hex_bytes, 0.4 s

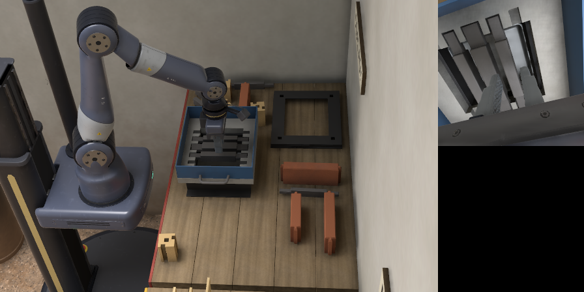R -105 1324 1372, 0 100 0, -9 0 -100, 28. Base. Camera 1465, -6 69 72, 100 8 0

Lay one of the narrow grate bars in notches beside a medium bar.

C6793F6C2805802859B7C800800800
